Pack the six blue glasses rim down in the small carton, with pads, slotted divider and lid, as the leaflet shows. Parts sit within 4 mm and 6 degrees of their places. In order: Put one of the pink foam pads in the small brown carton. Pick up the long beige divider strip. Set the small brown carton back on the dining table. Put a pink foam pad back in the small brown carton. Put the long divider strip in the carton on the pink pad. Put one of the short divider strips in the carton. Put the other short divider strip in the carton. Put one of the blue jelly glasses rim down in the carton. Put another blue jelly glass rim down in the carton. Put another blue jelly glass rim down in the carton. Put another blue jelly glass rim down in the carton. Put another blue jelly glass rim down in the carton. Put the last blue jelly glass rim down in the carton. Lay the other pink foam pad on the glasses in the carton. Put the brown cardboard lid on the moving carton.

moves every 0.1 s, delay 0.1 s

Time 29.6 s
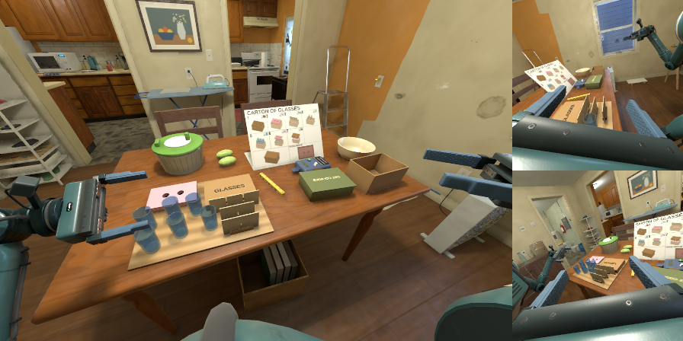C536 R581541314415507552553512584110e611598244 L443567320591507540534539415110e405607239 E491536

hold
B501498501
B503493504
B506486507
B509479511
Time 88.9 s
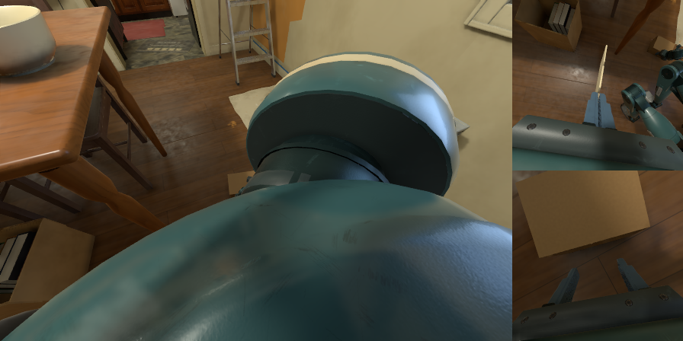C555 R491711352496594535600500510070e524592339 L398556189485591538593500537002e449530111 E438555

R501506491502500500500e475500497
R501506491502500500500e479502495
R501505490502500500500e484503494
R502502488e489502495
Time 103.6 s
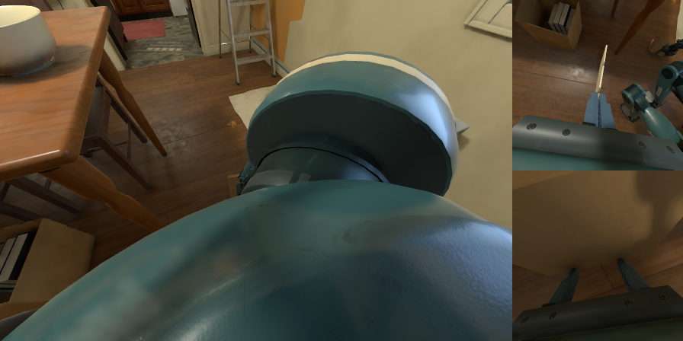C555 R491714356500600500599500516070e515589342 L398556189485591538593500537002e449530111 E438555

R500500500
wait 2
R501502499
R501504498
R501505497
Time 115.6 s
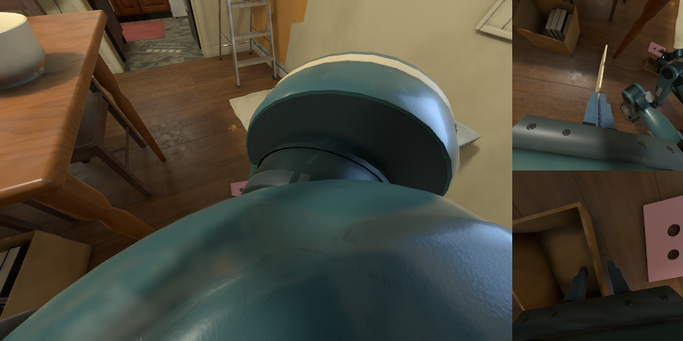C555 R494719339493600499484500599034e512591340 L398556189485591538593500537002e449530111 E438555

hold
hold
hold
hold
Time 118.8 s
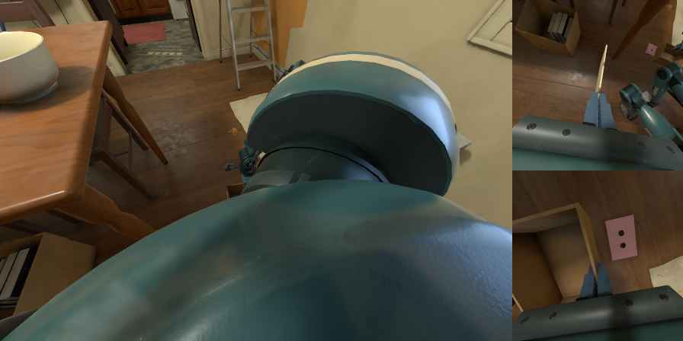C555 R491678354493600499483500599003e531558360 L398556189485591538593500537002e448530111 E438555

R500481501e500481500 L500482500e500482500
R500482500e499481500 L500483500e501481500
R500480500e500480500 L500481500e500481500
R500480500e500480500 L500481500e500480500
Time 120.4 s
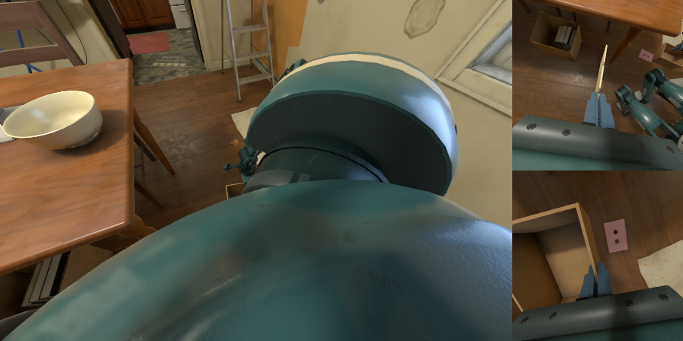C555 R491677353493600499483500599003e532557360 L398555189485591538593500537002e448530111 E438555

R500480500e500480500 L500480500e500479500
R500479500e500479500 L500480500e500480500
R500479500e500479500 L500479500e500479500
R500479500e500479500 L500479500e500478500
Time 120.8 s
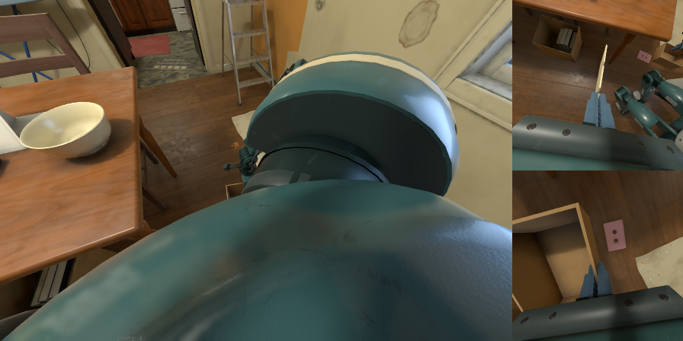C555 R491677353493600499483500599003e532556360 L398555189485591538593500537002e448529111 E438555

R500479500e500479500 L500479500e500479500
R500480500e499479500 L500480500e501479500
R500479500e500478500 L500479500e500479500
R500478500e500478500 L500479500e500479500
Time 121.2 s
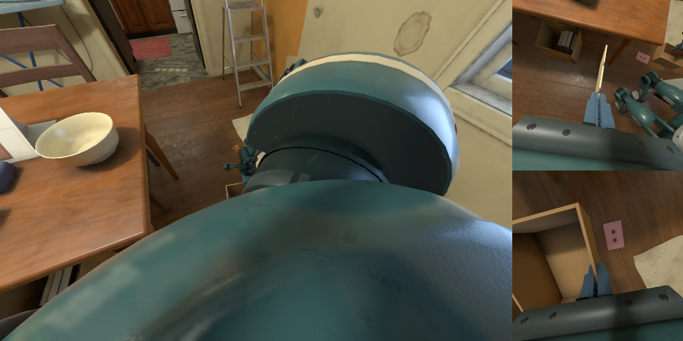C555 R491677354493600499483500599003e532557360 L398555189485591538593500537002e448530111 E438555

R500478499e500478500 L500479500e500478500
R500480499e499479500 L500479500e501478500
R500482500e498481500 L500481500e502479500
R500485500e498483499 L500485500e502481499
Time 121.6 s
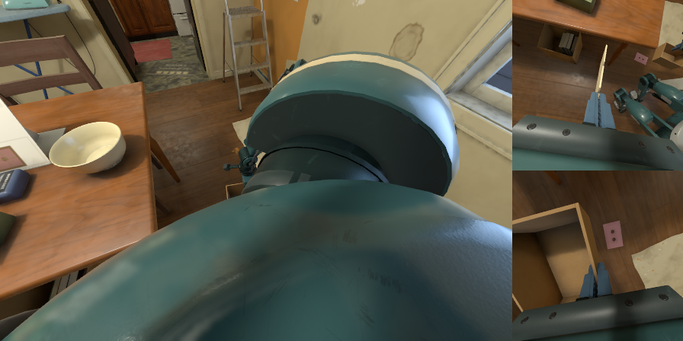C555 R491677353493600499484500599003e531558360 L398555189485591538593500537002e448530111 E438555

R500489500e498488499 L500490500e502485499
R500494499e499493500 L500494500e500491499
hold
R500498500
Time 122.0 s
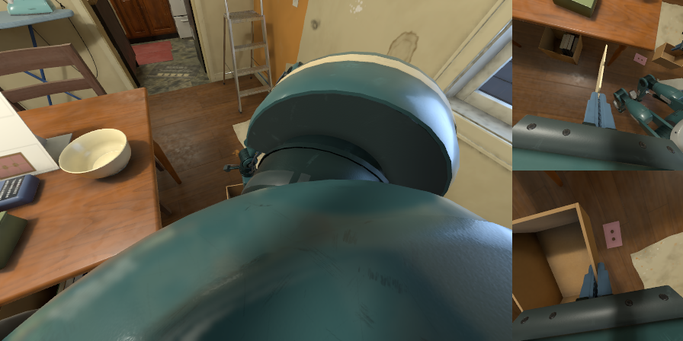C555 R491679353493600499484500599003e530559360 L398557189485591538593500537002e449530111 E438555

hold
hold
hold
R498476501
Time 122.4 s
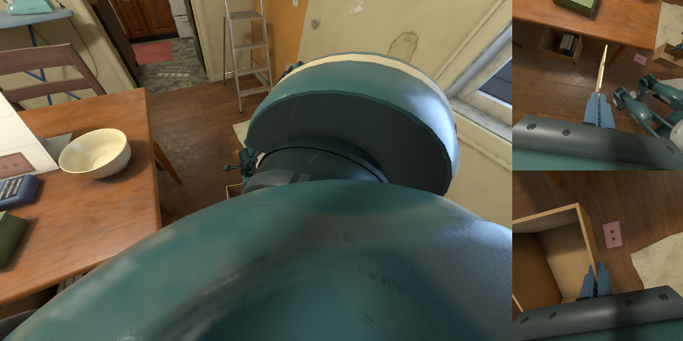C555 R491678353493600499483500599003e531559360 L398556189485591538593500537002e449530111 E438555

R496453503
R495443504
R496444503
R496444503
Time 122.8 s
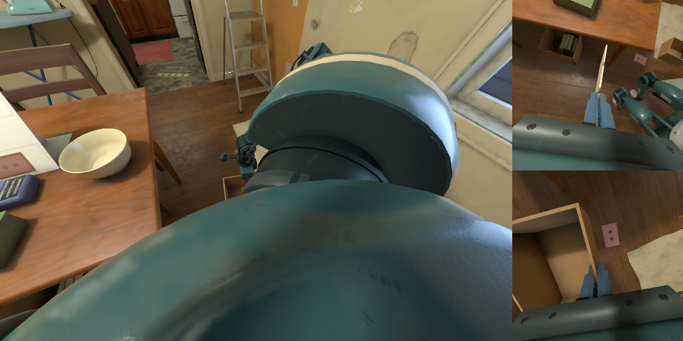C555 R490660355493600499483500599003e539550361 L398556189485591538593500537002e449530111 E438555

R495443503
R495443503
R495443504
R495444504
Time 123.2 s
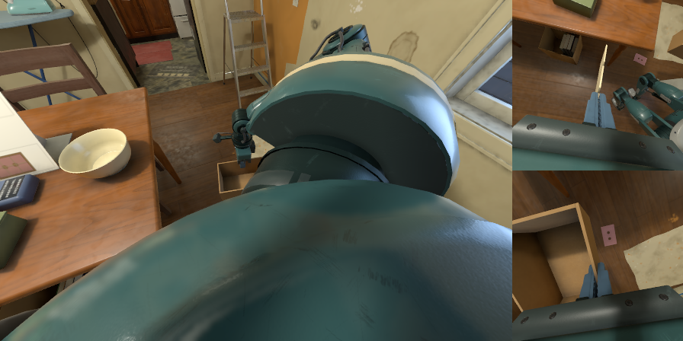C555 R488636356493600499483500599003e553541358 L398556189485591538593500537002e449530111 E438555

R495444503
R493444502500501500500
R489445502
R481447501
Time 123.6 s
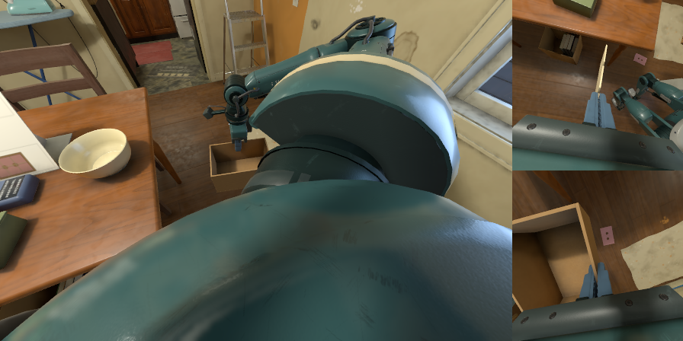C555 R485612357493600499484500599003e561537355 L398556189485591538593500537002e449530111 E438555

R473451499499502500500
R466456497499503500500
R461460495500504500500e462494515 Le500500501
R458462494500504500500e456491513
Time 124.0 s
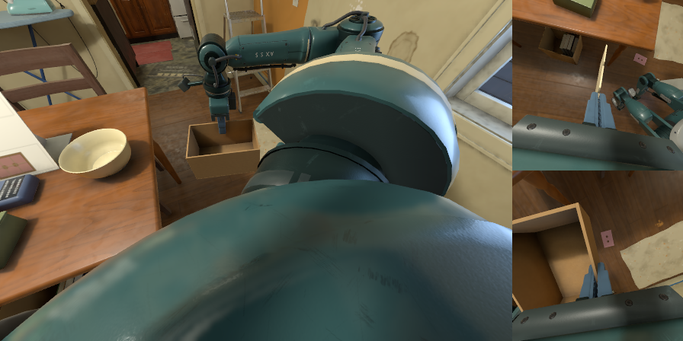C555 R474592356493600498487501599003e554536358 L398556189485591538593500537002e449530111 E438555

R460466495500503500500e458491511
R475480497e473495506
R491492499e490496501 L500499500
Le501498500
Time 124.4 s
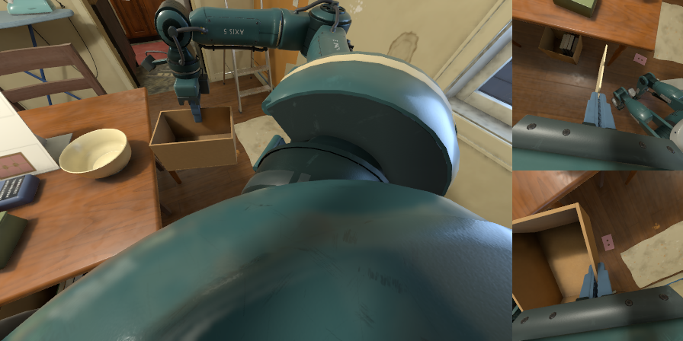C555 R460581355493600499490500600003e538533363 L398557189485591538593500537002e449531111 E438555

hold
hold
R500501500
hold
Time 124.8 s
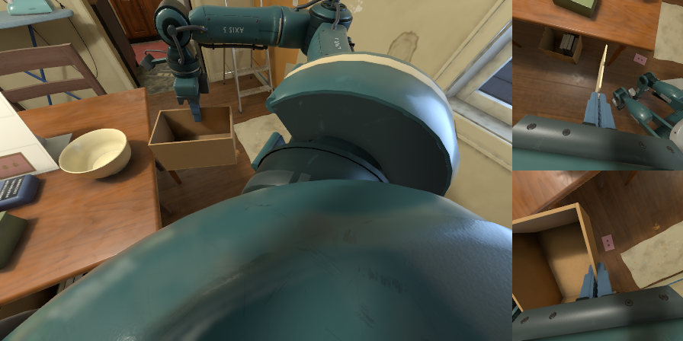C555 R460581354493600499490500600003e538532363 L398556189485591538593500537002e449530111 E438555

B500500505
B500500518
B500500536
B500500551
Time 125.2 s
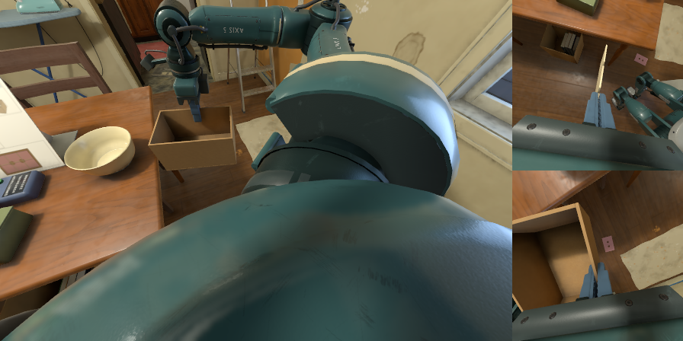C555 R460581354493600499490500600003e540532362 L398556189485591538593500537002e447530112 E438555

B500500560
B500500561
B500500554
B500500541
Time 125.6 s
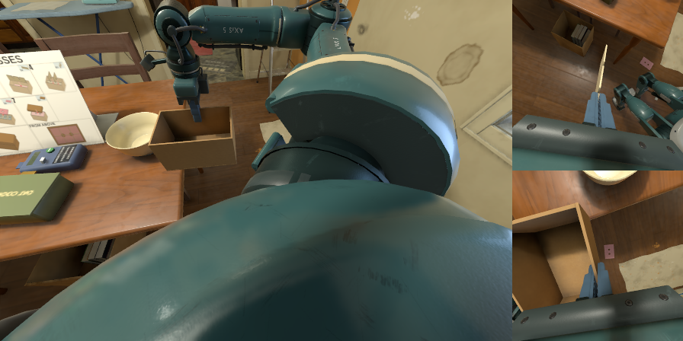C555 R460581354493600499490500600003e541532362 L398556189485591538593500537002e446530112 E438555

B500500523
hold
hold
hold
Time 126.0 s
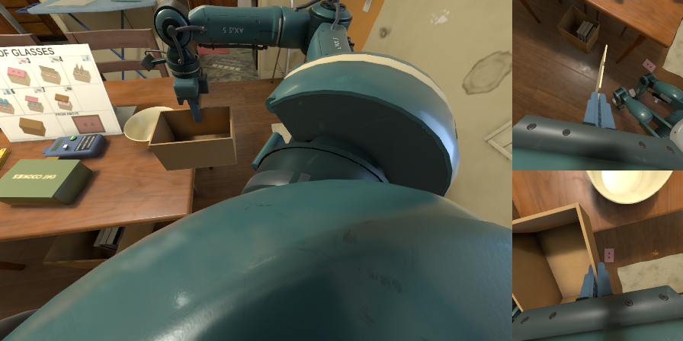C555 R460581355493600499490500600003e538532363 L398556189485591538593500537002e449530111 E438555

hold
hold
E508498
E530492
E563483
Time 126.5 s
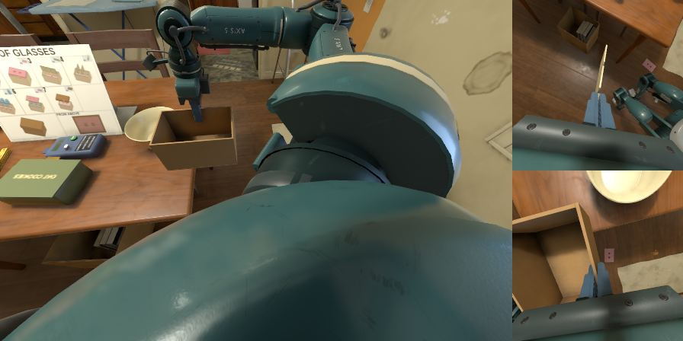C555 R462581355493600499492500600003e540532362 L398556190485591538594500535002e447530112 E439555

E597473
E622465
E634461
E631463
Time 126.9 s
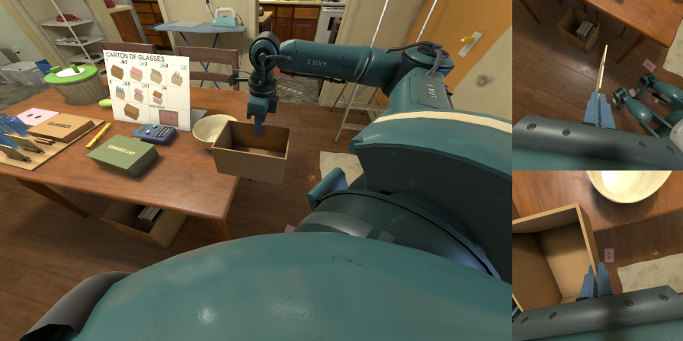C548 R514583359493600502532500595003e588534335 L389558234502591541600500495002e403532142 E462548

E612468
E580477
hold
hold
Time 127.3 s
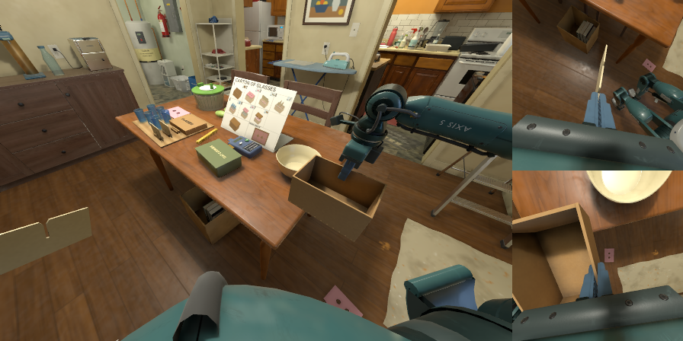C541 R569585339495600505571500571003e625537284 L402561282519591536587500451002e373535193 E488541

hold
hold
hold
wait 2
R482500510
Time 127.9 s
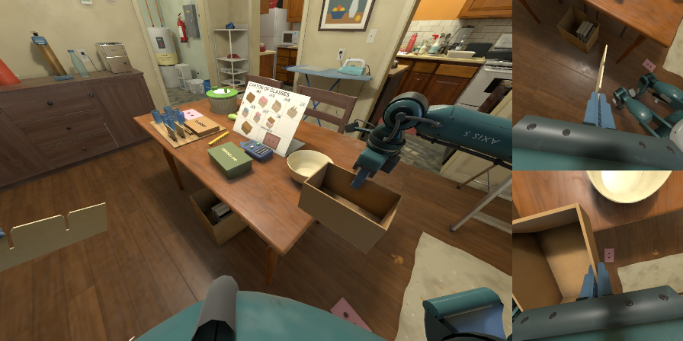C540 R573586336495600505574500568003e627537279 L404561286521591535585500448002e372535199 E491540

R465500521
R457500526
R457500525
R457500524
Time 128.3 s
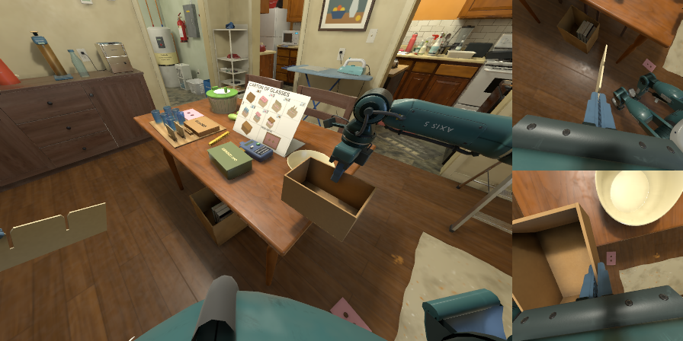C540 R559586345495600505574500568003e619535291 L404561286521591535585500448002e372535198 E491540

R457500525
R458501526
R460503528e463496527
R463506530
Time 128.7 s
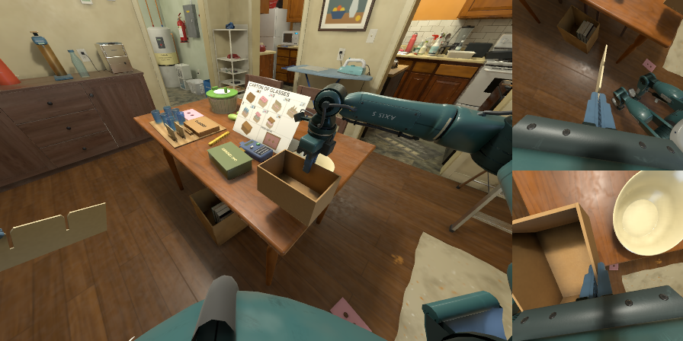C540 R539587358495600505574500568003e600534309 L404561286521591535585500448002e372535199 E491540

R465508532
R466510534
R470510533501501500500
R480507523
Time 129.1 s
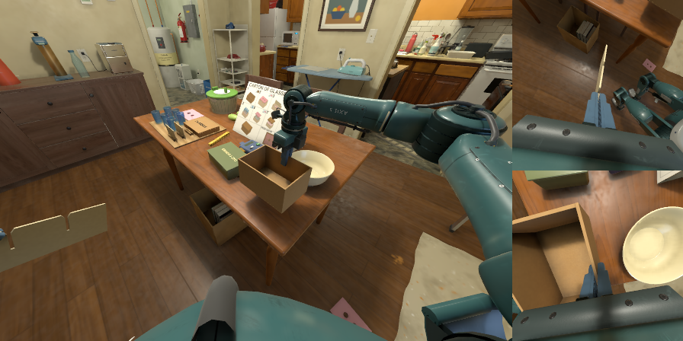C540 R527590370495600504574501568003e586535316 L404561286521591535585500448002e372535198 E491540

R491504512
R498501505
hold
R500500501
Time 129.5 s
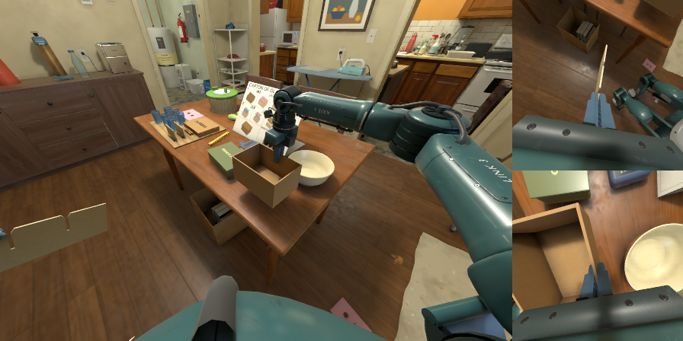C540 R523592375495600506574500567003e578537319 L404561286521591535585500448002e372535198 E491540

R500500500
hold
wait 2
R500512500
R500524500
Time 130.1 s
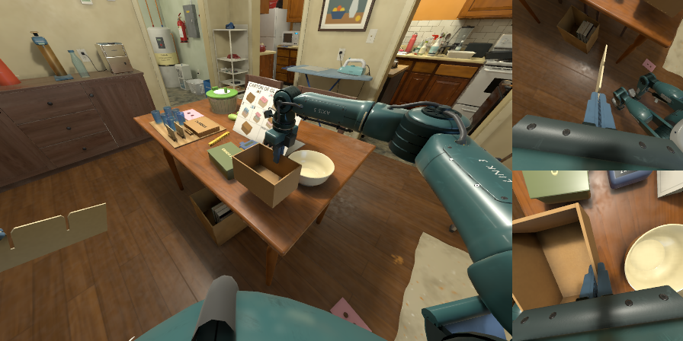C540 R522592375495600506574500567003e578537319 L404561286521591535585500448002e372535198 E491540

R500530500
R500528500
R500524499
R500520499
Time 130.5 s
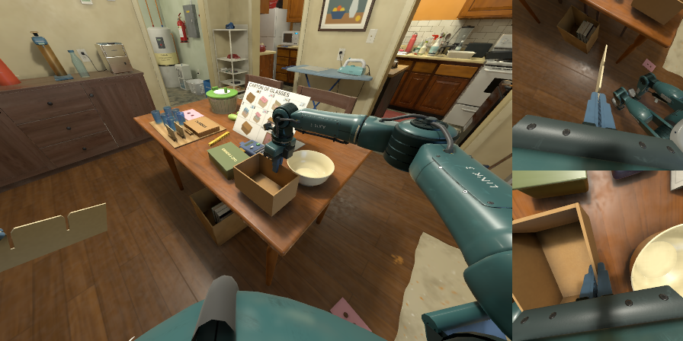C540 R523604375495600505574500567003e577542319 L404561286521591535585500448002e372535198 E491540

R500516500
R500511500
R500505500
R500502499
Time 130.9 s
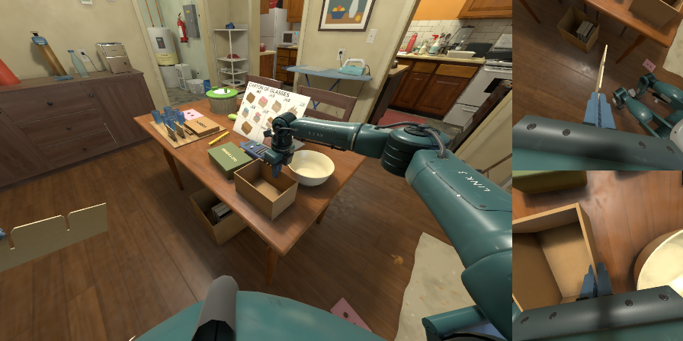C540 R523610375495600506574500567003e577545319 L404561286521591535585500448002e372535198 E491540

hold
hold
R500500500500500500500
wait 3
R500500500500500500527
hold
hold
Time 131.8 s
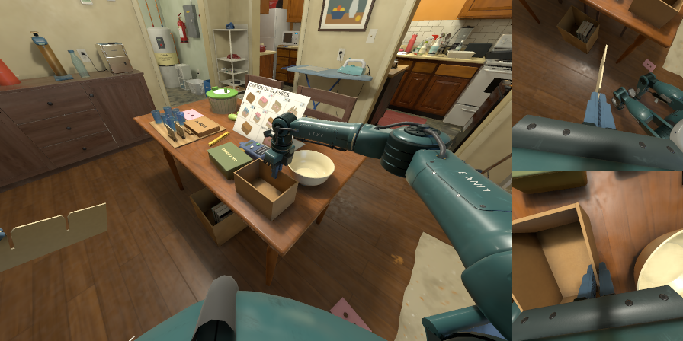C540 R523610375495600506574500567012e577545319 L404561286521591535585500448002e372535198 E491540

hold
hold
hold
R500493500
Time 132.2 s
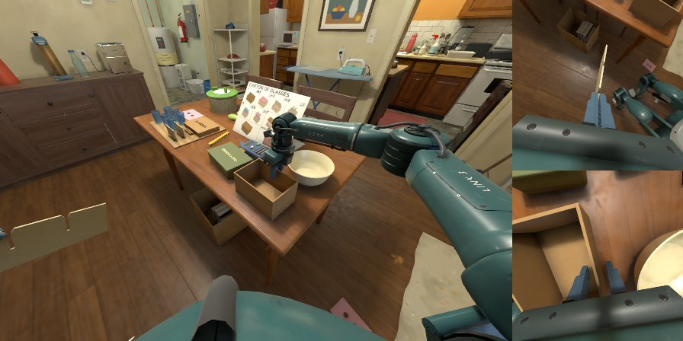C540 R523610375495600506574500567030e577545319 L404561286521591535585500448002e372535198 E491540

R501475499
R505462496500502500500
R512463489501508501500
R519470482503514502500
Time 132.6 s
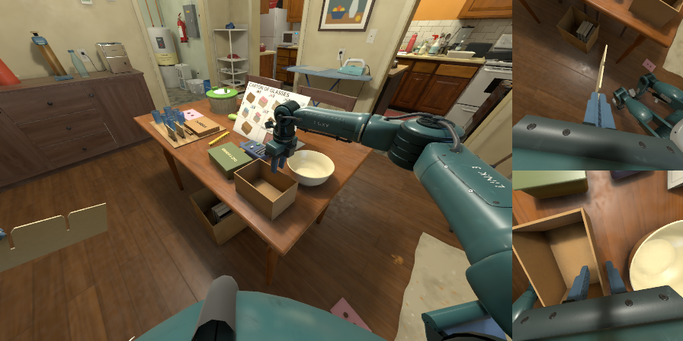C540 R524599374495600506576500565030e579541319 L404561286521591535585500448002e372535198 E491540

R523474479503516503500
R520478481502514502516
R512487488501509501500
R505495494501504500500
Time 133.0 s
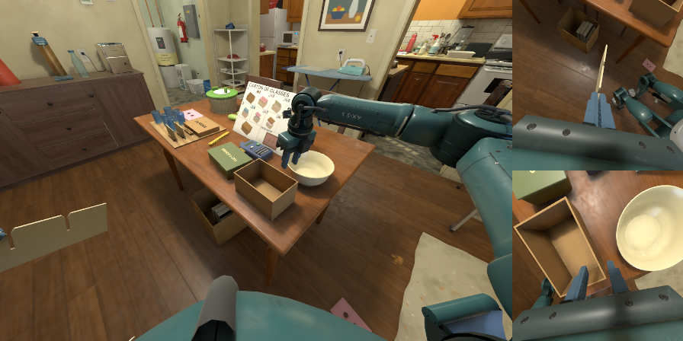C540 R532589366494599512588500548039e593536313 L404561286521591535585500448002e372535199 E491540

R502498498500502500500
hold
hold
hold
hold
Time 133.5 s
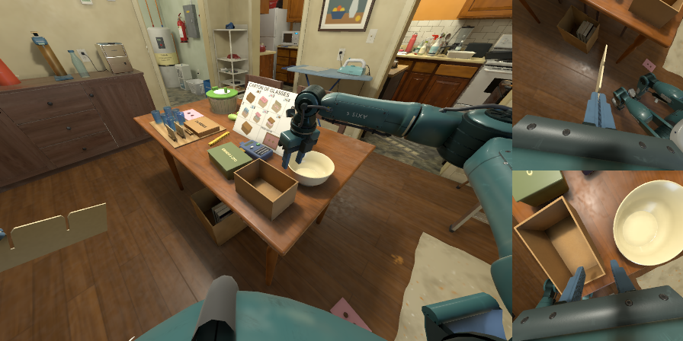C540 R533588365494599512589500546046e595535312 L404561286521591535585500448002e372535198 E491540

R516500483500508500500
R531499467500516500500
R539498459500519500500
R538499459500519500500
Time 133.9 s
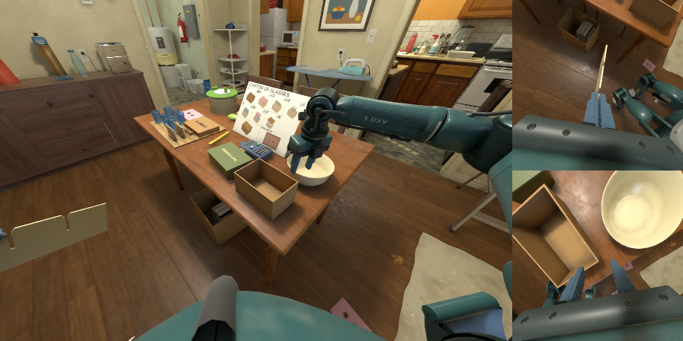C540 R541588356495599513595500532046e602535307 L404561286521591535585500448002e372535199 E491540

R538500460500520500500
R538500459499520500500
R538502459499520500500
R536506461499520500500
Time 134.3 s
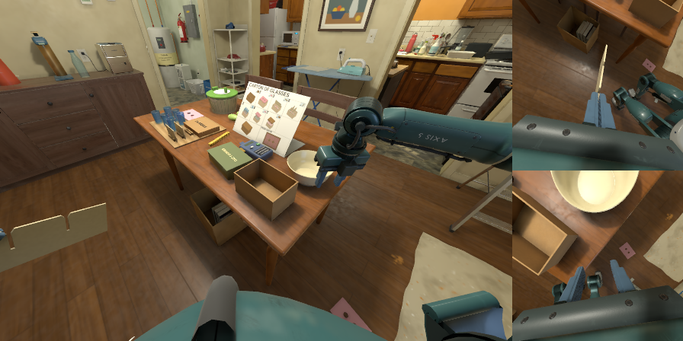C540 R557588338499599514600500504046e618536292 L404561286521591535585500448002e372535198 E491540

R534512462499520499500
R533517462499519499500
R531523464500519500500
R529528466500519500500
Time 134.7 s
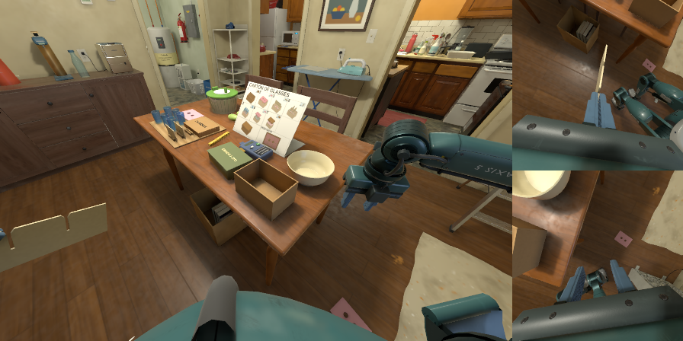C540 R571593322503599514597500475046e629539274 L404561286521591535585500448002e372535198 E491540

R526533467499519500500
R525536467499519499500
R525537467500519499500
R525537468500519500500e504501463 Le499500500
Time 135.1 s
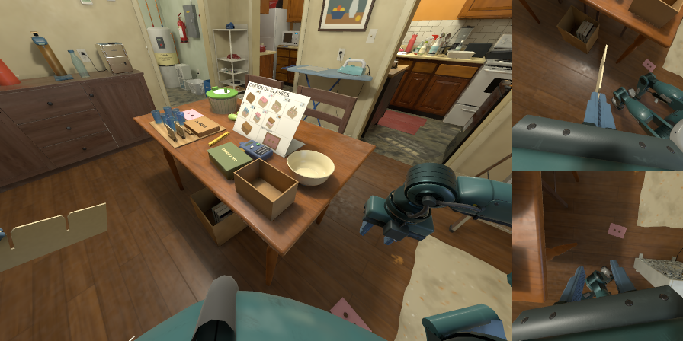C540 R582608308507599512586500449046e634541256 L404561286521591535585500448002e372535198 E491540

R522539470500519500500
R519541473500519500500
R516544476499516500500
R513547480499512500500
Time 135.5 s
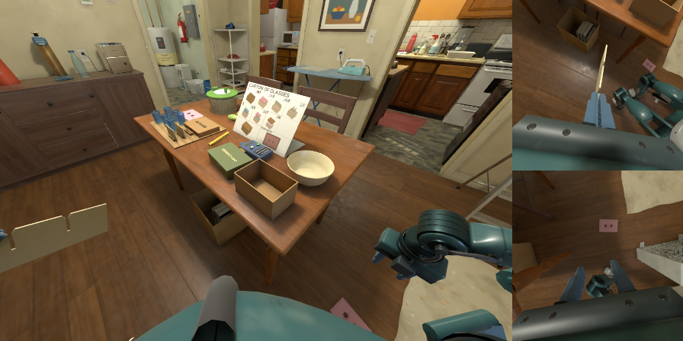C540 R591626295510599509568500427046e635541244 L404562286521591535585500448002e372535198 E491540

R508550484499507501500
R505552487499504501500
R501554491499503502500
R499554493499503502500e491519542
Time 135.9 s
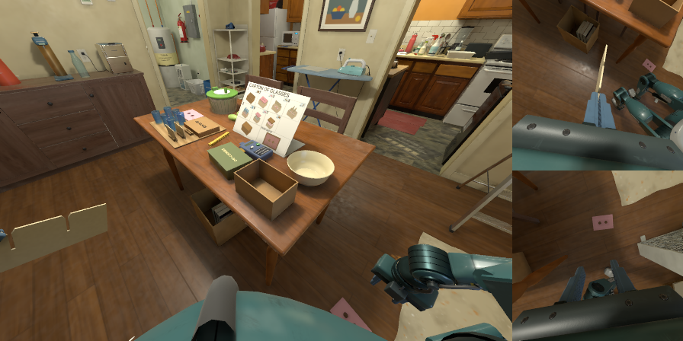C540 R594647289510599507560500420046e635542251 L404562286521591535585500448002e372535198 E491540

R498554493499503502500e488527538
R498554493e487533530
R497555493499503502500e484536527
R498555494499503502500
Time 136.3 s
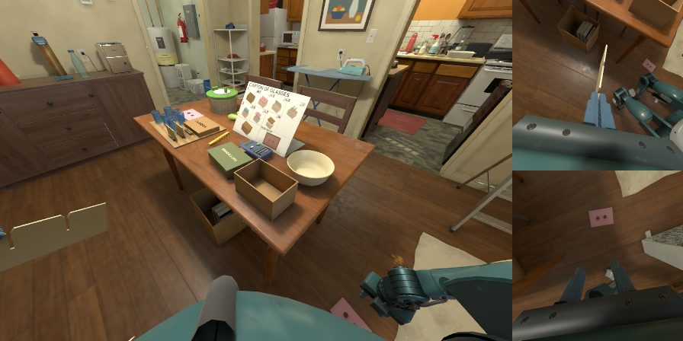C540 R593671286507600505557500418046e630553268 L404561286521591535585500448002e372536199 E491540

R498554495499503501500
R498553493499503501500e481542506
R498554493499503502500e481543498
R499551493499503501500e480541495
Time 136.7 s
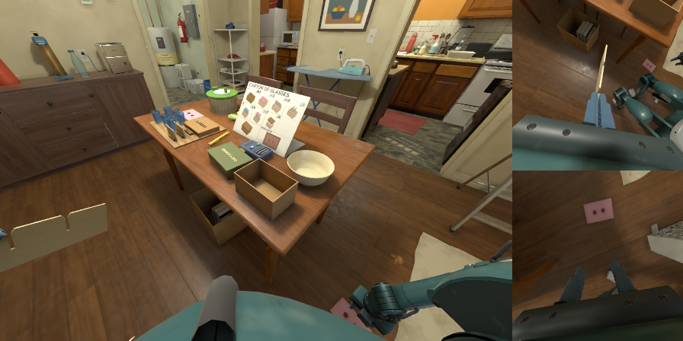C540 R593695284505600503553500415046e622570275 L404562286521591535585500448002e372535198 E491540

R499534496500502501500e485528495
R500515498e493513495
R501504500
R500502500
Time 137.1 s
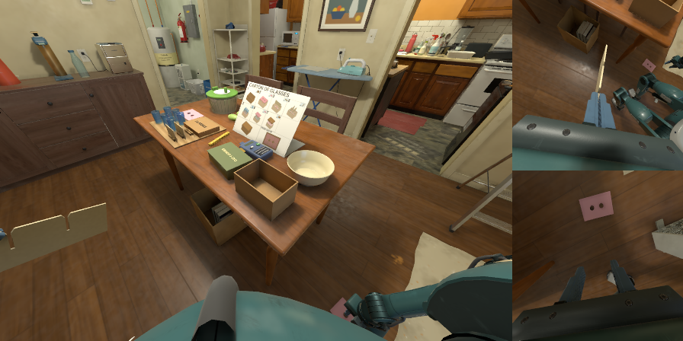C540 R592707282504600503551500414046e616582273 L404562286521591535585500448002e372535199 E491540

hold
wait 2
B500499500
B501495500
B502490500
